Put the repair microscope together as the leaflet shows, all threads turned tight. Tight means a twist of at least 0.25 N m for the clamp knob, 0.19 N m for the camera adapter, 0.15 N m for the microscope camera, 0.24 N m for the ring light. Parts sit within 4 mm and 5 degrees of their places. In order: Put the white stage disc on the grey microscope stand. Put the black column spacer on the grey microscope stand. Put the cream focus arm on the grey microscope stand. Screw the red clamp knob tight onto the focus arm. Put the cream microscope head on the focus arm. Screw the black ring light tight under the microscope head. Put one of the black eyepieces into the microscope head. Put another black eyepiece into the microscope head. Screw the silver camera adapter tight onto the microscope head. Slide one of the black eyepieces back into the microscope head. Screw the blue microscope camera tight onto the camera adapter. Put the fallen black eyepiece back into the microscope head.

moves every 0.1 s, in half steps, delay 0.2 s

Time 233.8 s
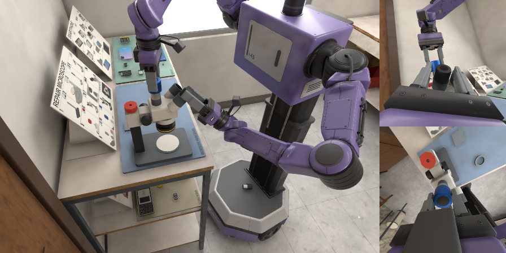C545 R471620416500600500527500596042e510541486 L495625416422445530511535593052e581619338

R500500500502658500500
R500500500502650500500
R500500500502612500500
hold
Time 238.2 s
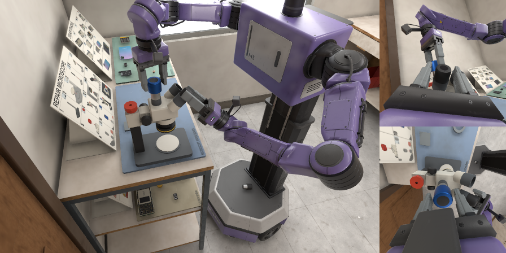C545 R471620415500600500581500559055e476591495 L494625416422445530511535593052e581619338

hold
hold
R500500500500500500484 L500500500500500500478
R500500500500508500500
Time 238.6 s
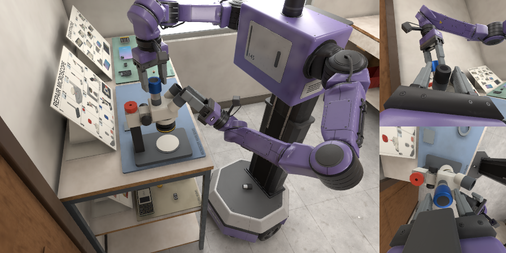C545 R471620415500600500578500563055e476592495 L495625416422445530511535593052e581619338

R500500500500550500500
R500500500500598500500
R500500500500636500496e503452514
R500500500500656500500
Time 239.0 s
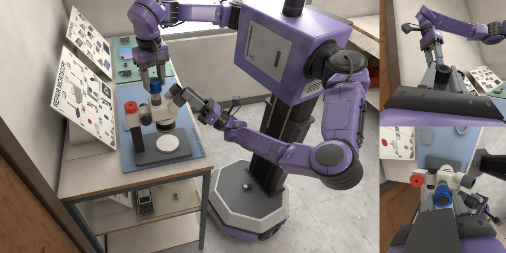C545 R471620415500600500589500546043e476590496 L495625416422445530511535593035e581619338

R500500500500662500500e509442515
R502500500500664500500e511442511
R502500500502666500500
R502500500502666500500e518444505
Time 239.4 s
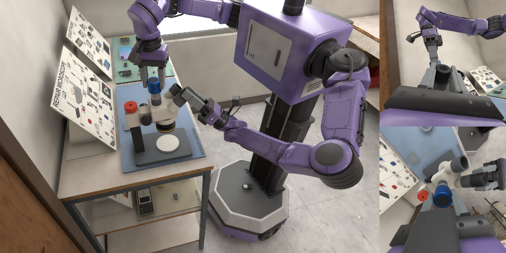C545 R471620415500600500594500465043e477581498 L495625416422445530511535593035e581619338

R502500500500666500500
R502500500500666500500
R502500500500666500500e524444500
R502500500500666498500
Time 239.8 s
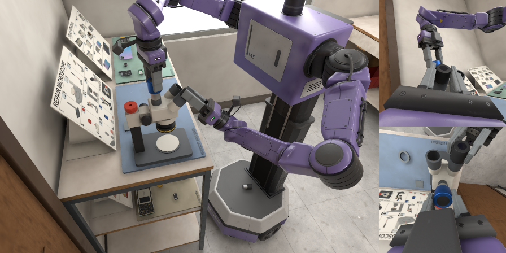C545 R471620416500600500532500405043e480572499 L495625416422445530511535593035e581619338

R502500500500666498500
R502500500500666498500e533444492
R502500500502666500500
R502500498502666500500e537448486
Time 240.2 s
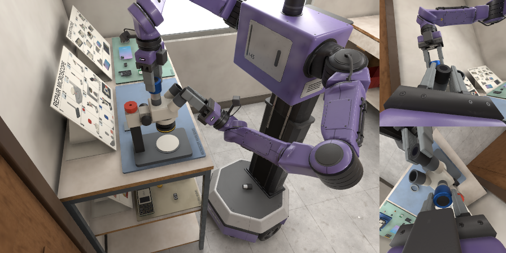C545 R471620416500600499446500416043e485563499 L495625416422445530511535593035e581619338

R502500498502666500500
R502500498500666498500
R502500498500666498500e546452479
R502500498500664500500
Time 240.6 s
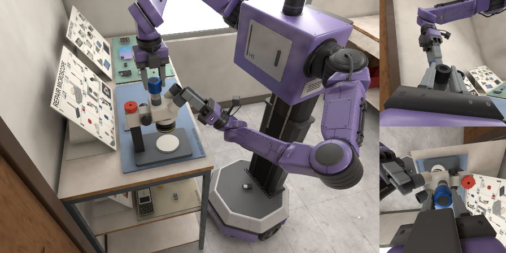C545 R471620416500600500401500488043e491554496 L495625416422445530511535593035e581619338

R502500498500664500500
R502500498500666500500e554460472
R500500500500666500500
R500500500500666498500
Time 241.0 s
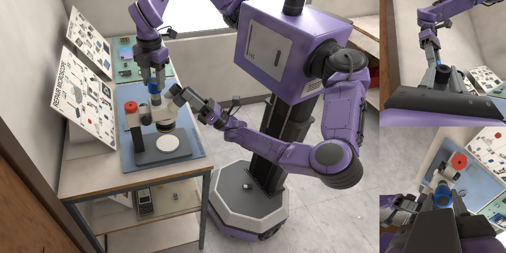C545 R471620416500600500428500569043e499547493 L495625416422445530511535593035e581619338

R500500500500666500500
R500500500500666500500e561472460
R500500500502666500500
R500500500502666500500
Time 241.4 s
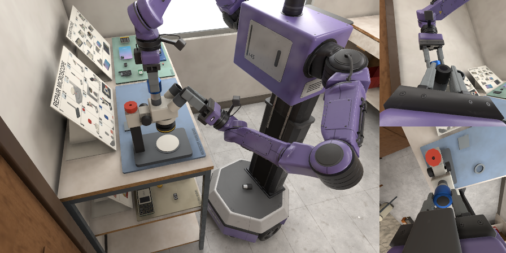C545 R471620416501600500509500600043e508542487 L495625416422445530511535593035e581619338

R500500500502666500500e559488456
R500500500500660502500
R500500500500634502500
R498500500500598502500 L500500502500502498500
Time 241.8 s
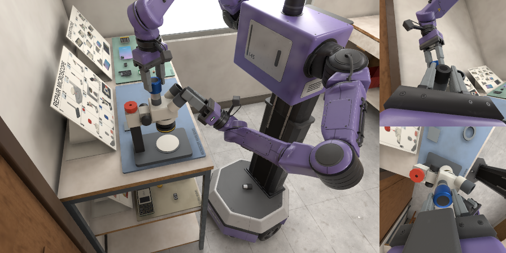C545 R471620416501600500582499557044e517540480 L495625416422444530511535593035e581619338

R498500500500560500500
hold
R500500500500512500505
hold
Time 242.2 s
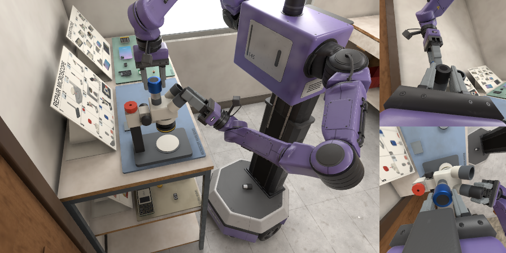C545 R471620415500600500598500518043e522540477 L495624416422445530511535593035e582619338

hold
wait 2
R500500502498502500512
hold
hold
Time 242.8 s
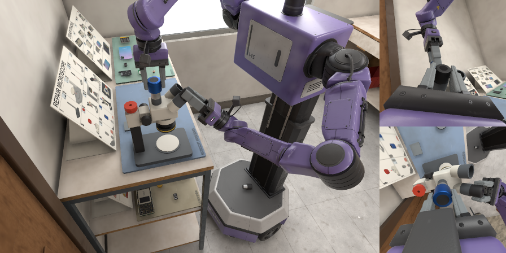C545 R471620415500600500599500517043e522540477 L495624416422445530511535593035e582618338

hold
hold
hold
hold
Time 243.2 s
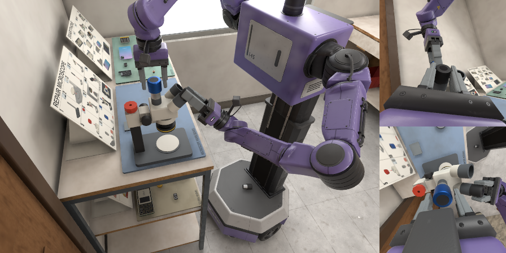C545 R471620415500600500599500516055e522540477 L495624416422445530511534593035e582619338

hold
R500470500
R500442502
R498418504500498500500
R495414514500496502500
R487426537498490504500 L500500504500498500500
R477444567497480508500
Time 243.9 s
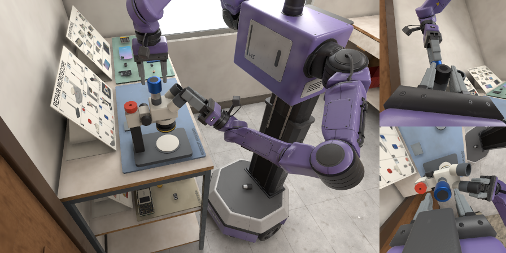C545 R471612416500600500599500517055e523538479 L495624416422445530512534593035e582619338

R463468604495470512500e510462589 L500502506500496500500
R453486633495460516500e508462613 L500502506498496500500
R448498651495456518500e507466629 L499502508498494500500
R445504659495452520500e494478650
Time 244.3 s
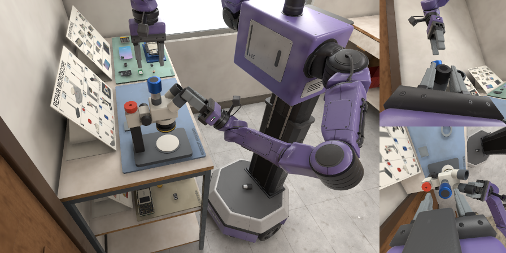C545 R467604426496600497596505527055e525533491 L495624416422445529510534593035e581619338

R450506653497454520500e457506690
R450508645497456520500e423544721
R450508643499458520500e402592742
R446506647499456522500e404642740
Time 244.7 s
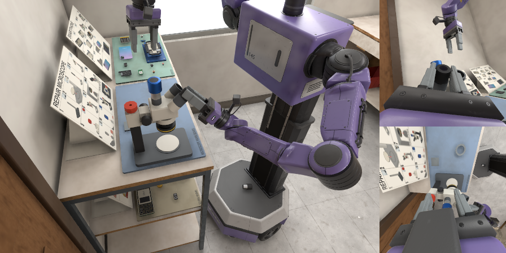C545 R459604449487599492586515549055e520531518 L495625416421445527508535593035e581620338

R452504623499464520500e427642690
R464502582e456606617
hold
hold
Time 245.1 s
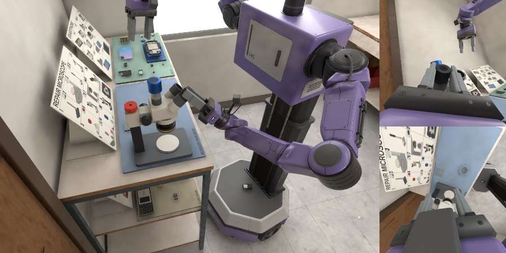C545 R452605470479597487570524567055e508551550 L495625417421445527508535593035e581620338

hold
hold
L498500500500498500520
hold
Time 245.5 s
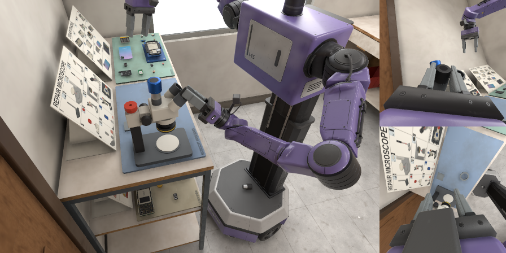C545 R450605473477597487568525568055e507553552 L495625417421445528508535593035e581620338

hold
R500500500
hold
hold
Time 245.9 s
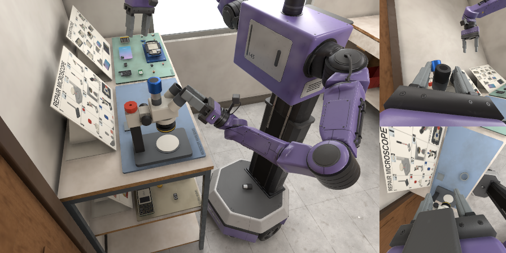C545 R450605473478597487569525568055e507553552 L494625417421445527508535593055e581620339

hold
Le510510499
Le526532502
Le540548503
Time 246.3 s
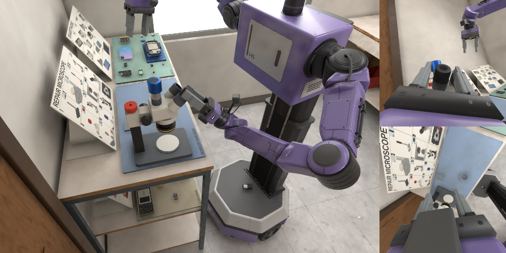C545 R450605473478597487569525568055e507553552 L494625417421445527508535593055e581620339

Le550558507
Le553560510
Le553562516
Le553562520
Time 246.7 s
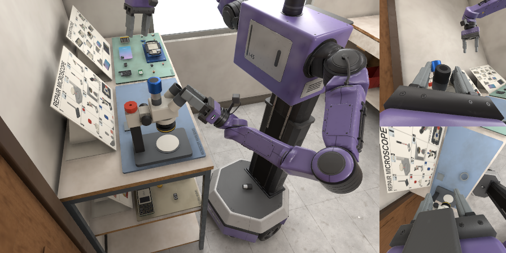C545 R450605473478597487569525568055e507553552 L494624417421445527508535593055e587628340

L502502498e551558521
L512508495e547542515
L525518492
L543530485
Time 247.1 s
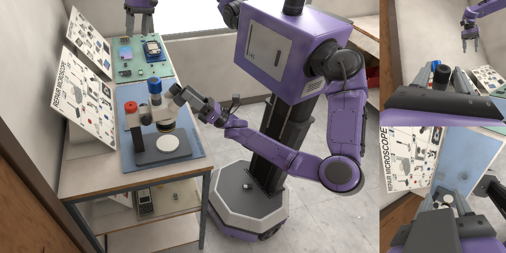C545 R450605473478597487569525568055e507553552 L495625417421445527508535593055e595637343

L557540480
L568548474
L572552479500504498500
L557568518505520486500
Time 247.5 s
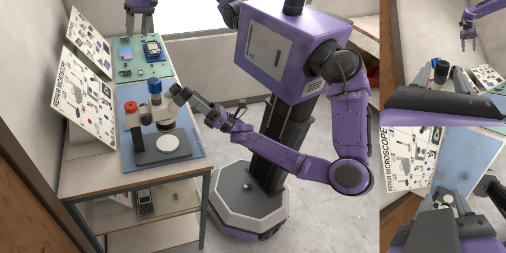C545 R450605473478597487569525568055e507553552 L502630414421445527507535593055e603637342

L536584565510542471500
L523602606513560455500
L522614626514568445500
L531622634512570437500
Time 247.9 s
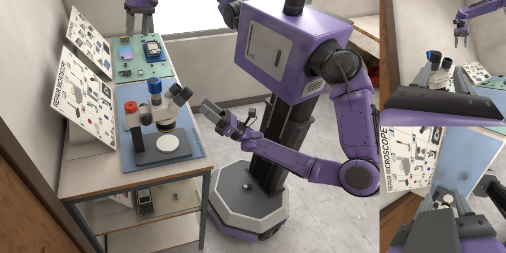C545 R450605473477597487569525568055e507553552 L510642420420453538527529592055e605637341

L543628635509570432500
L559632634505568428500
L571638631501566426500
L584642626497562422500
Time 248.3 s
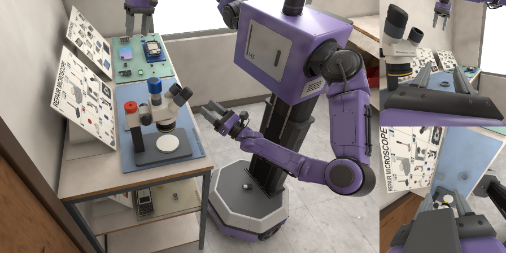C545 R450605473478597487569525568055e507553552 L515661441427476564564508576055e597638343

L594644619491558419500
L605648607486554417500
L614648596478550416500
L621650582472544416500
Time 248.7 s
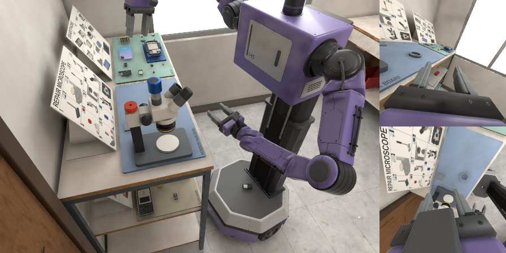C545 R450605473478597487569525568055e507553552 L528683460447503585582477552055e586639346

L626650569465538417500
L629646555457532419500
L630644541451526421500e551578548
L629636525447520424500e575584551
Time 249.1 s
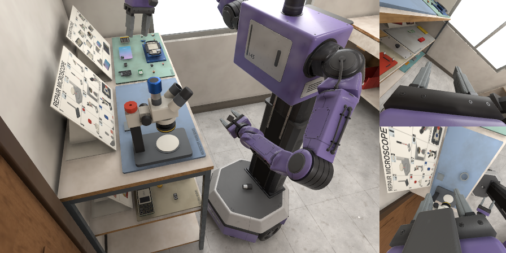C545 R450605473478597487569525568055e507553552 L547706472474535590576449541055e578643353

L622634506439510428500e561574554
L611628489432500433500e542560557
L600620479426492439500e520550561
L586608468421484449500e508542563
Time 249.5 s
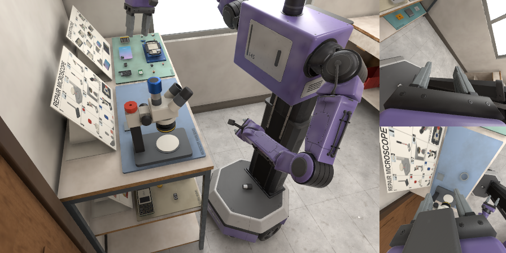C545 R450605473478597487569525568055e507553552 L566727475502565576556436552055e587655361

L577596461417476456500
L563582454414466466500
L552566449411458476500
L536550448411448486500
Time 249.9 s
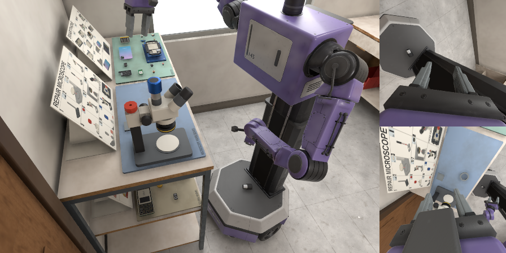C545 R450605473478597487569525568055e507553552 L579743470516588545534452581055e588661371

L525532452414444496500
L514516465436454502500
L507506478460472503500
hold
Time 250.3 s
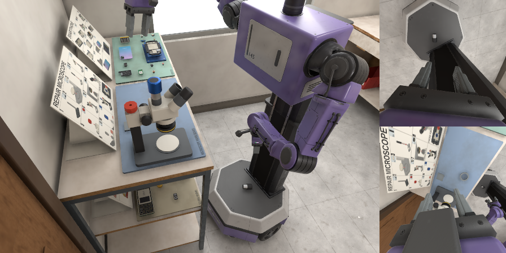C545 R450605473478597487569525568055e507553552 L584750463515599507506492599055e585665381

hold
hold
hold
hold
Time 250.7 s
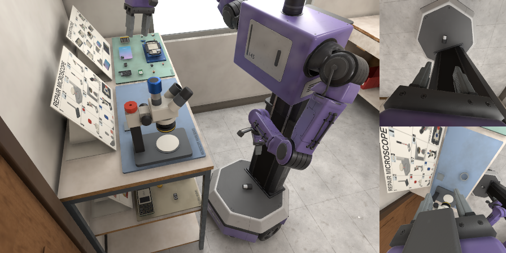C545 R450605473478597487569525568055e507553552 L584750462514599500501500600055e584665384

R500502500 L500502500
R500508500e500508500 L500508500e504510498
R500518500e500516500 L500516500e504520498
R500528500e500530500 L500528498e504532498
R500540500e500540500 L500540500e500542498
R500550500e500550500 L500552500e500550500
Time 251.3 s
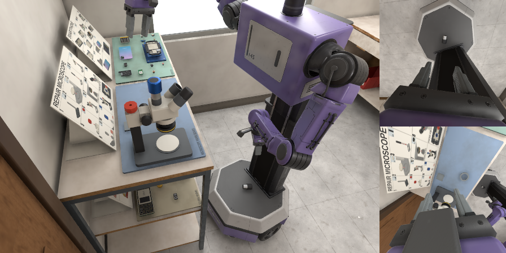C545 R450607473478597487569525568055e507555552 L584751462514599500501500600055e585668384

R500562500e500556500 L500562500e502556502
R500568500e498560500 L500568500e504560502
R500566500e498560500 L500566500e502560502
R500566500e498560500 L500564500e502560502
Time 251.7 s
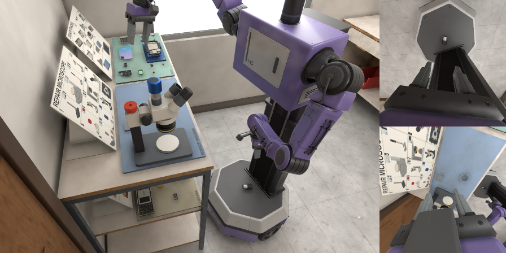C545 R450615473478597487569525568055e507563552 L584759461514599500501500600055e585676384

R500558500e500558500 L500558500e500558498
R502558500e500558500 L500558500e500558498
R502558500e500558500 L500558500e500558498
R502556500e500558500 L500556500e500558498
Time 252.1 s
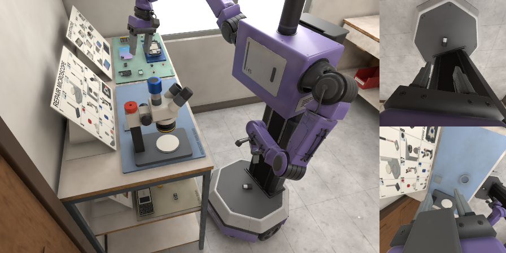C545 R450625473478597487569525568055e507572552 L584769462514599500501500600055e585685384

R500558500e500558500 L500558500e500558500
R500556500e500558500 L500556500e500558498
R500558500e500558500 L500560500e500558500
R500558500e500558498 L500558500e500558498
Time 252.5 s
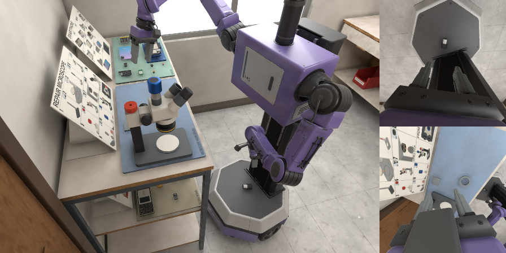C545 R450634474478597487569525568055e507581552 L584778461514599500501500600055e585694384

R500560500e500558500 L500560500e500558500
R500558500e500558498 L500556500e500558498
R500558500e498558500 L500558500e500558498
R500558500e498558500 L500558500e500558500
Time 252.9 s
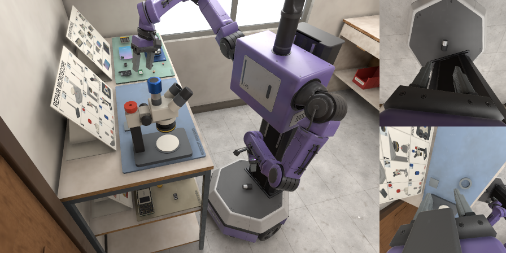C545 R450643474478597487569525568055e507590552 L584787461514599500501500600055e585703384

R500556498e500558500 L500556500e500556498
R500556500e500558500 L502556500e498556498
R500558500e500558500 L502558500e500558498
R500556500e500558500 L500556500e500558498
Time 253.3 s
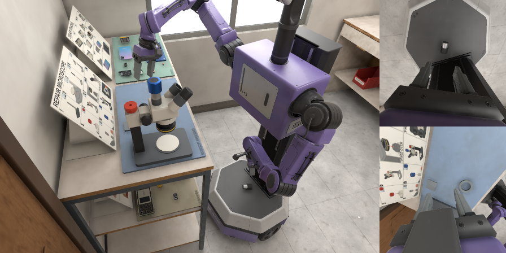C545 R450652473478597487569525568055e507599552 L584796462514599500501500600055e585712384

R500558500e500558500 L500558500e500558500
R500556500e500558500 L500556500e500558498
R500556500e500558500 L500558500e500558498
R500556500e500558500 L500556500e500558498
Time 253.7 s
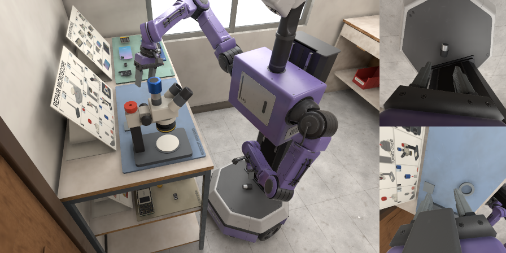C545 R450661473478597487569525568055e507608552 L584805462514599500501500600055e585721384

R500552500e500556498 L500552500e498556496
R502544500e502554498 L500544500e496554494
R502532498e502542498 L500534500e496542496
R500520498e500526498 L500522500e498528496
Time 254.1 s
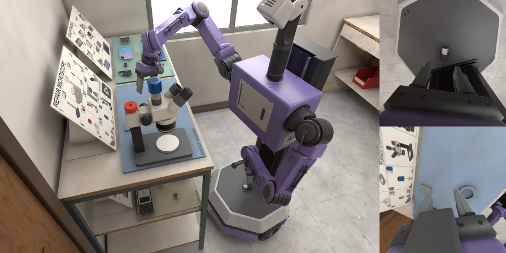C545 R450669474478597487569525568055e507617552 L584814461514599500501500600055e585730384

R500510500 Le500512498
hold
hold
hold
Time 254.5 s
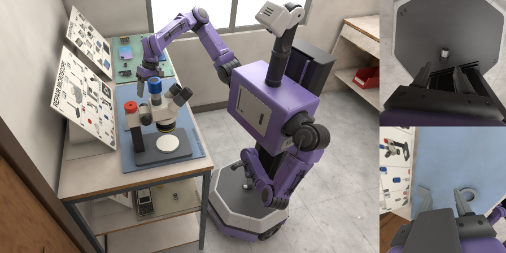C545 R450672473478597487569525568055e507621552 L584817461514599500501500600055e585733383

L502504500
L512524503500496506500
L524546506499494510500
L532564508501492512500
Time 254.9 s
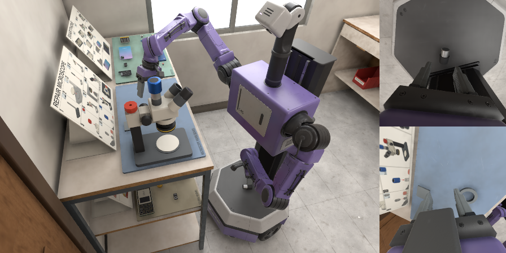C545 R450672473478597487569525568055e507621552 L585818462514599500501500600055e585733384

L534570508501492514500
L528570508501492512500
L522568505
L512564503500496506500
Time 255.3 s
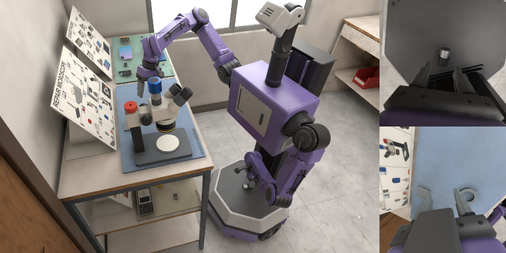C545 R450672473478597487569525568055e507621552 L589828463507600500496500600055e591736388

L506560500
L502554500
L500544500
L502530500
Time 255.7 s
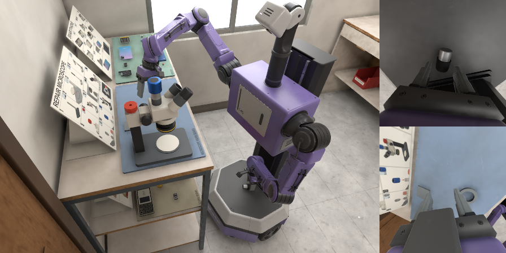C545 R450672474478597487569525568055e507621552 L591838463505600500495500600055e595738393

hold
L500506500
hold
hold
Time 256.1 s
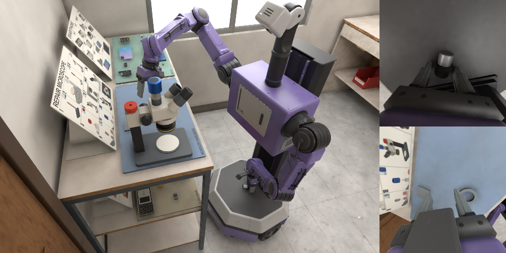C545 R450672474478597487569525568055e507621552 L591842463504600500495500600055e595738395

L500500500500500500475
hold
hold
hold
hold
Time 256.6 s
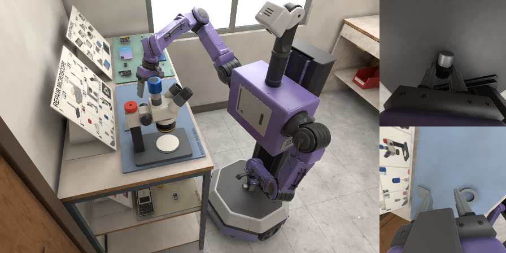C545 R450672474478597487569525568055e507621552 L591842463504600500495500600034e595738395

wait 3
L500498500
L500490500
L498480498
L494466496
L488454495
L483442491
L481438489
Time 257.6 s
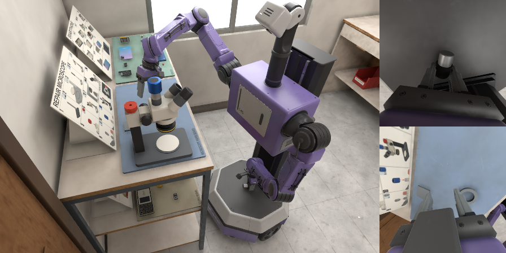C545 R450672474478597487569525568055e507621552 L591838463504600500495500600034e594737392

L485452491
Le497496484
hold
hold
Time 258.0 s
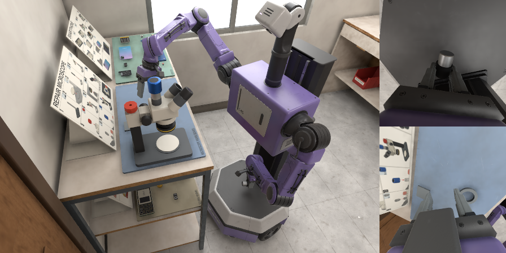C545 R450673473478597487569525568055e507621552 L588830462504600500495500600034e591736387

hold
hold
R500498500 L500496500
R500492500e500492498 L500490500e498492498
R500482500e500482500 L500482500e498480498
